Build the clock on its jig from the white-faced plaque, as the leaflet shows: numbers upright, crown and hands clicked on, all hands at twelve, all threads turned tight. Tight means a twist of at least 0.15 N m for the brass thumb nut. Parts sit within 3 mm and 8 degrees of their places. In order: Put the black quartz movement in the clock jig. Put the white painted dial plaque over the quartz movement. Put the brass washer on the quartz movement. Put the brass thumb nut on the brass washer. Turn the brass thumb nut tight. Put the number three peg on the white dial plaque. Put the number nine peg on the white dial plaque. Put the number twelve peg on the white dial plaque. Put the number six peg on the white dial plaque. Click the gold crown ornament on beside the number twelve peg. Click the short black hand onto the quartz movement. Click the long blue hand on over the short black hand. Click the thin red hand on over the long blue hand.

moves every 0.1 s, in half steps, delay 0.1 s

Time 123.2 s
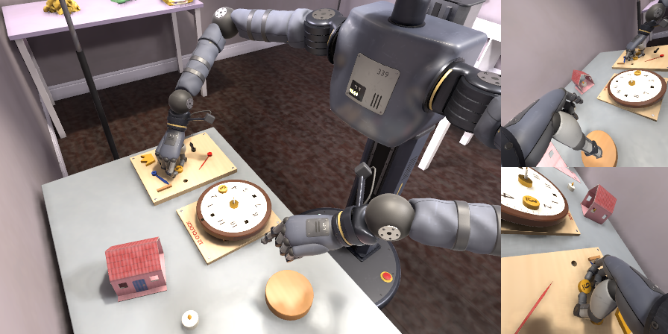C542 R439678443500600500469500405014t517525606i518565607m507543574r490540566l479539559e476592528 L517638348485596523599516496065t515507624i515398625m506456574r490460566l478461559e623582313

Rt499500500i500499500
Rt500503499i500497499m500500499r500500498l500500499
Rt501506497i501495497m500500497r500500497l500500497
Rt501507498i501494498r500500497
R500500502t501507497i501492497m500500497r500500497l501500497
R500494500m500500497r500500497
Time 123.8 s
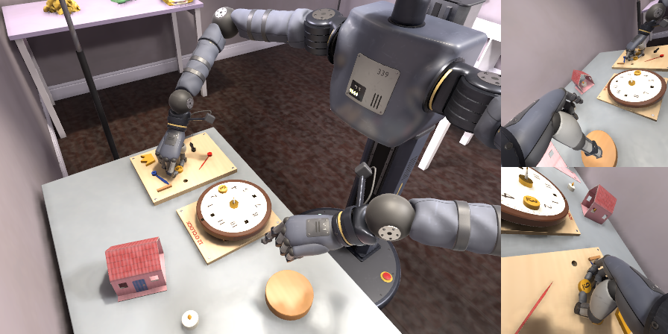C542 R439678443500600500469500405012t517527606i518565607m507543571r490540563l479540557e476592528 L517638348485596523599516496065t515507624i515398625m506456574r490460566l478461559e623582313

R502480498m500500497r500500497l501501498
R509462493
R528432472i502491496m500500497r500501497l500500498
R550408446
R572416423t500506497m500500497r500501497l500500498
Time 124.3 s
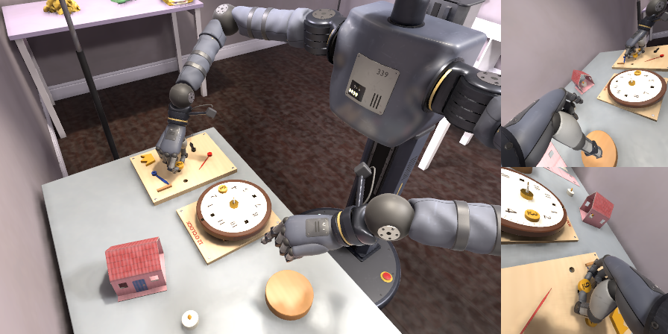C542 R442669440500600500469500405011t518528606i518565608m507543567r490540559l479540554e477589530 L517638348485596523599516496065t515507624i515398625m506456574r490460566l478461559e623582313

R587442408e473482454
R592470401
R592492401m500501499r499501499l500501499
R594502403
R594500403
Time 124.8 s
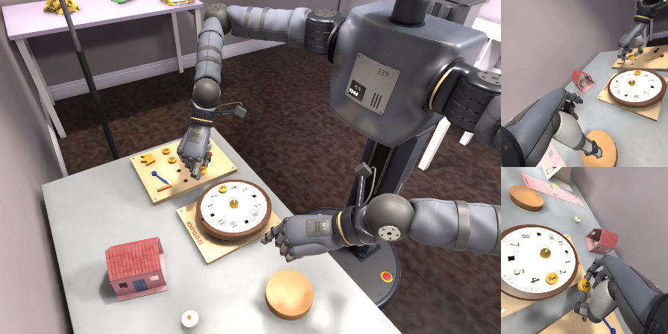C542 R465656416500600500469500405011t518528606i518565608m507544564r490541557l479541552e470587516 L517638348485596523599516496065t515507624i515398625m506456574r490460566l478461559e623582313

R594500401m500501499r500502499e477518386
R592500405e485514382
R576502420
R557508440
R533528468
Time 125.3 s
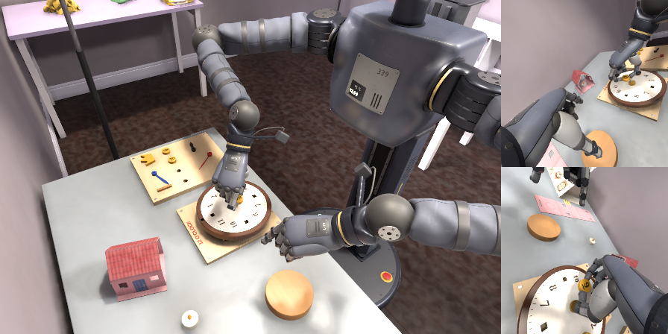C542 R489656390500600500469500405012t518528606i518565608m507545563r490543556l478541551e465592487 L517638348485596523599516496065t515507624i515398625m506456574r490460566l478461559e623582313

R511544489
R502544500
R500532502
R500516500
R500506500
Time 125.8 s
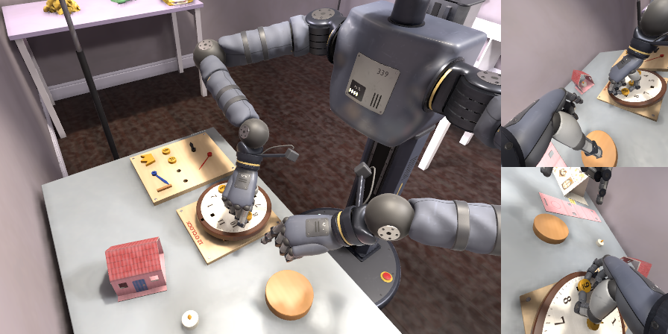C542 R493665386500600500469500405012t518528606i518565608m507545563r490543556l478541551e466599480 L517638348485596523599516496065t515507624i515398625m506456574r490460566l478461559e623582313

hold
hold
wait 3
R498500500500498500500t500509496i502488494
R496502500500496500500t500510496i502487494
R496506500
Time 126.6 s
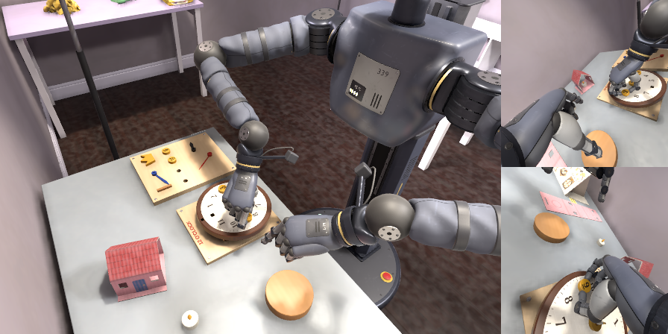C542 R493666386500600500469500405012t518528606i518565608m507545563r490543556l478541551e466600481 L517638348485596523599516496065t515507624i515398625m506456574r490460566l478461559e623582313

R498506500
R500506502
hold
R502506504
hold
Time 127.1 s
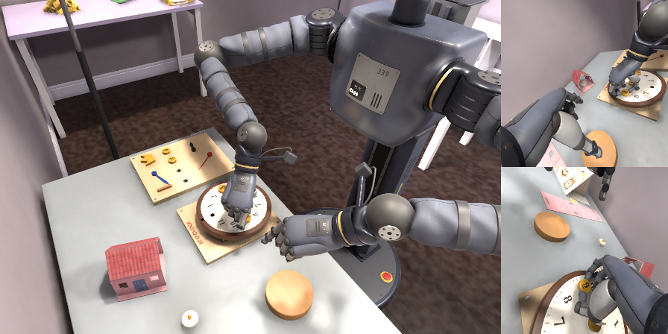C542 R493667386500600500471500404012t517528607i518565608m507545563r490543556l478541551e466600481 L517638348485596523599516496065t515507624i515398625m506456574r490460566l478461559e623582313

hold
R500506500
hold
R498506502
hold
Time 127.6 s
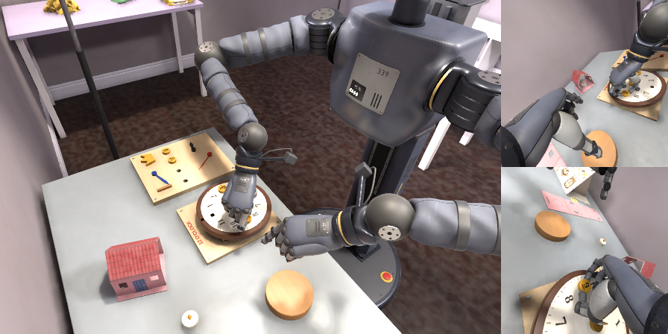C542 R493668386500600500471500404012t517528607i518565608m507545563r490543556l478541551e466600481 L517638348485596523599516496065t515507624i515398625m506456574r490460566l478461559e623582313

hold
R500510500t500512494i502485492
R500516502t501514494i503484492
R500520502i503484491e500502498
R500520502e500502498
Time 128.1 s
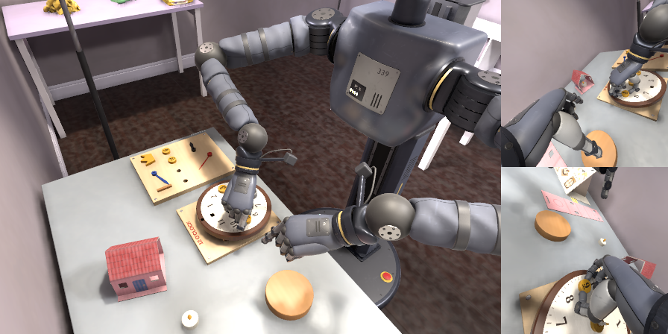C542 R493668386500600500471500404012t517528607i518565608m507545563r490543556l478541551e467601481 L517638348485596523599516496065t515507624i515398625m506456574r490460566l478461559e623582313

R502518502t501515494i501484492
R500516504
R500516504
R500516504502500500500
hold
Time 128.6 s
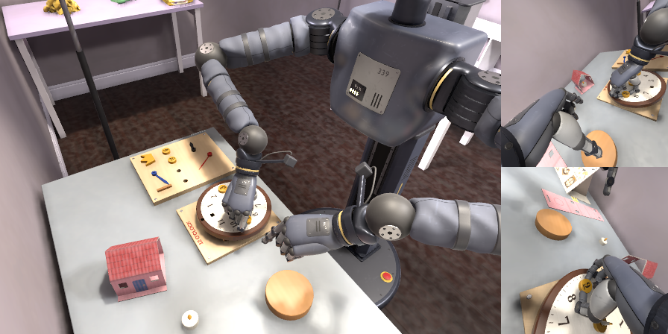C542 R493670386500600499471499404010t517529606i518563606m507545563r490543556l478541551e467601481 L517638348485596523599516496065t515507624i515398625m506456574r490460566l478461559e623582313

hold
R500510502t500507498i501492498
R498506502t500499500i500499500
R498502500t500498500i500501500
R498500500t500497500i500502500
R498496500t500497500i500502500
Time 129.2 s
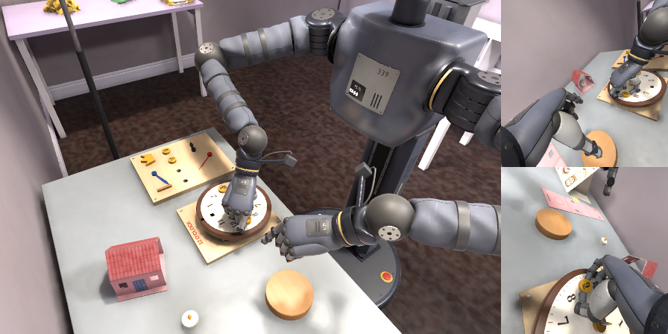C542 R493670386500600500471500404013t518527606i518565606m507545563r490543556l478541551e467601480 L517638348485596523599516496065t515507624i515398625m506456574r490460566l478461559e623582313

R500492500t499498500
R502482500
R502474502i500502501m500499505r500499502l501498502
R503480514i499502501m500498507r500498506l500498505
R506494527i499502501m500498508r500498504l500498505
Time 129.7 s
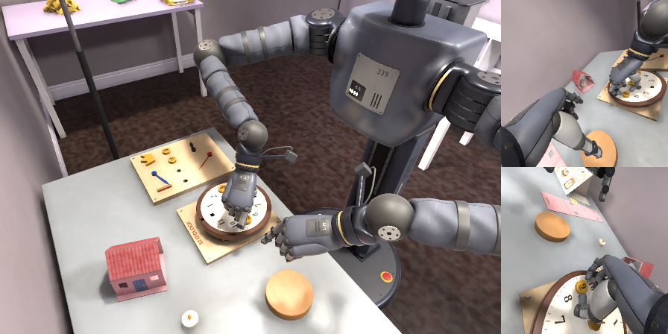C542 R493666386500600500471500404016t517524606i518567607m507544566r490542557l479540552e466599481 L517638348485596523599516496065t515507624i515398625m506456574r490460566l478461559e623582313

R508504525m500500506r500497504l500500503
R505508518i500501500m500501504r500498504l501500502
R501516510i500501500l501500502
R502522502
R502526500m500500501r500500502l500500502
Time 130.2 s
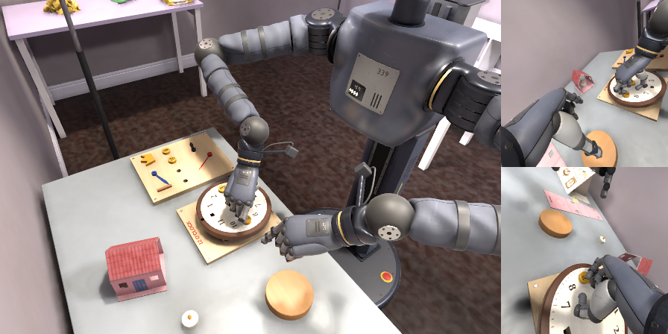C542 R494667391500600500471500404017t517524606i517569606m507544573r490539564l479539558e466600486 L517638348485596523599516496065t515507624i515398625m506456574r490460566l478461559e623582313

R502530502r500501501
R502526504i499502504r500501501
Rr500501501
Ri499503506
Ri498504507
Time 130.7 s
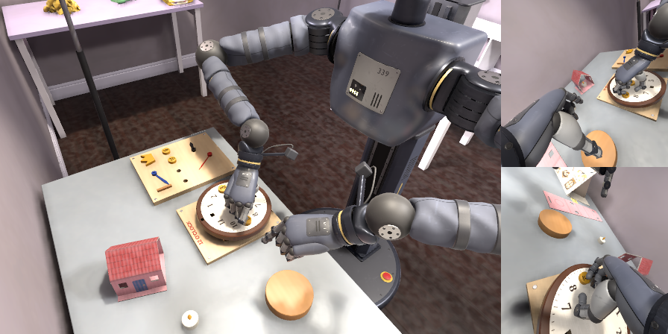C542 R494668391499600498470497404016t517524606i518568604m507544574r490540566l478539559e466601486 L517638349485596523599516496065t515507624i515398625m506456574r490460566l478461559e623582313

R504520506
R502506506i498505507e498492494
R502492506t500497500i498509506e496482494
R495482508i498509505e496478502
R485476515
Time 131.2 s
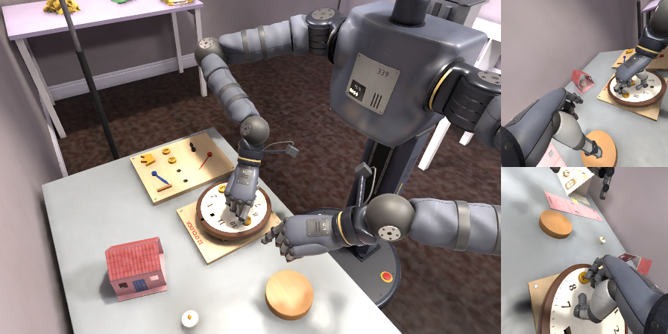C542 R494666391500600499471499404020t517523606i516573610m507544574r490540566l478539559e466600486 L517638348485596523599516496065t515507624i515398625m506456574r490460566l478461559e623582313

R461468539i500500498
R435466567i501496496
R415476586
R406492595e520462610
R404500599500502500500
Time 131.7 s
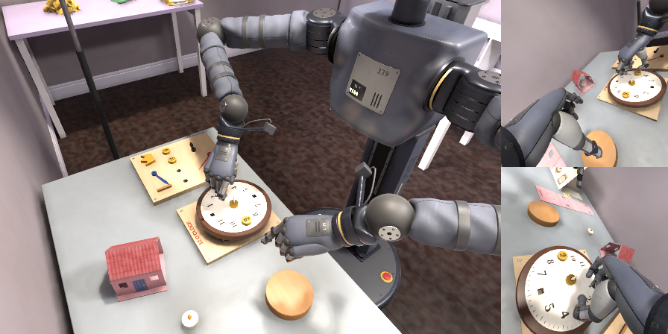C542 R478659407500600500471500404022t517521606i516573608m507544574r490540566l478539559e466591504 L517638348485596523599516496065t515507624i515398625m506456574r490460566l478461559e623581313

R402500597
R404500597
R404500599
R404502599
R404508597502502500500e527492542
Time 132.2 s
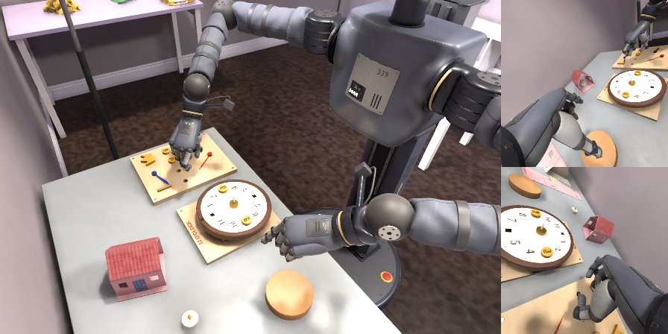C542 R451659435500600500469500405022t517521606i516573608m507544574r490540566l478539559e476585529 L517638348485596523599516496065t515507624i515398625m506456574r490460566l478461559e623582313

R413530588
R426550575500500500500
R452550548
R478536522
R494520506
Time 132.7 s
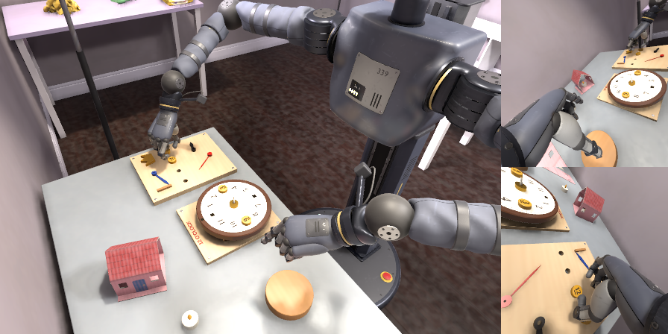C542 R432669454500600500468500405022t517521606i516573608m507544574r490540566l478539559e480587536 L517638348485596523599516496065t515507624i515398625m506456574r490460566l478461559e623581313

hold
hold
hold
R502518500
R502536500
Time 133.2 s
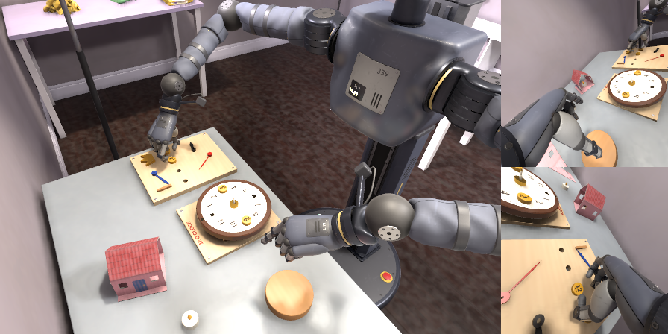C542 R432671454500600500469500405022t517521606i516573608m507544574r490540566l478539559e480588535 L517638348485596523599516496065t515507624i515398625m506456574r490460566l478461559e623581313

R500538500
R500528500t500502500i500495500
R500516500i501495500
Rt501504500i501495500
R502506502i501495500
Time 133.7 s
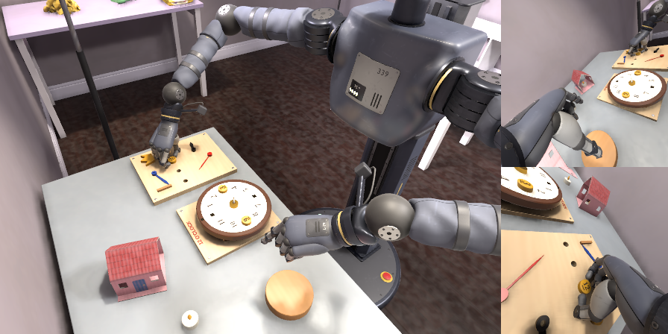C542 R432678454500600500469500405018t517523606i517569608m507544574r490540566l478539559e478591533 L517638348485596523599516496065t515507624i515398625m506456574r490460566l478461559e623581313

Rt500503500i500495500
Rt500503500i500495500
Rt500503500i500496500
Rt500500499i500499500
Rt500503499i500497499m500500498r500500498l500500498
Rt500506498i501494498m500500497r500500497l501500497
Ri501494498m500500497r500500497
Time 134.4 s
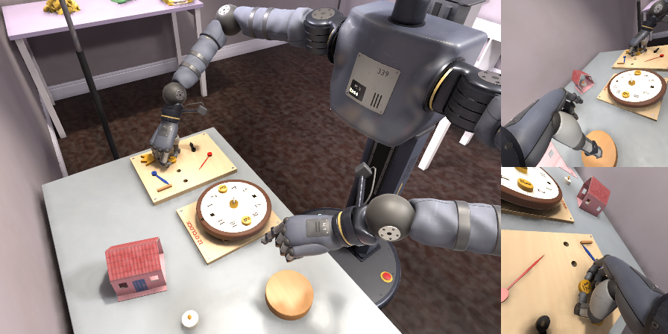C542 R432678454500600500469500405012t517527606i518564607m507544573r490540565l478539558e478591533 L517638348485596523599516496065t515507624i515398625m506456574r490460566l478461559e623581313

Rt501507497i502491497m500500497r500500497l501501497
Rm500500497r500500497
Ri501491497m500500497r500500497l500500498
Rm500500497r500500497l500500498
hold
